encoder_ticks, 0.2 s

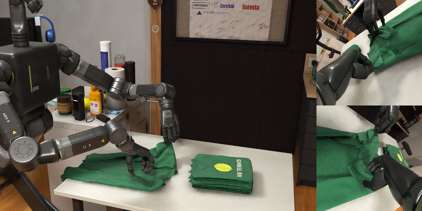R joints 46 23 -51 84 56 -63 -19, 521 -52 847, 4 -2 -100, 51 86 0, 40, tips 15 20 124, 21 74 125, 4 74 125, -12 75 122, -28 76 109. L joints 51 28 -40 72 71 -72 -48, 572 164 889, 8 3 -100, -37 93 0, 0, tips 16 -45 122, 21 -57 126, 4 -53 124, -13 -48 122, -27 -50 110. Torso joints 336. Base. Camera 982 -1191 1531, -30 90 -32, 95 32 0
2570,2314,1466,3004,2689,1332,1829,40,15,20,124,21,74,125,4,74,125,-12,75,122,-28,76,109,2627,2369,1591,2867,2854,1231,1505,0,16,-45,122,21,-57,126,4,-53,124,-13,-48,122,-27,-50,110,336,0,0,2048

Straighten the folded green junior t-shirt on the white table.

2559,2310,1463,2988,2684,1352,1816,40,15,20,124,21,74,125,4,74,125,-12,75,122,-28,76,109,2627,2370,1592,2865,2856,1230,1502,0,19,-68,111,20,-36,117,4,-47,121,-13,-49,122,-28,-50,110,336,0,0,2048
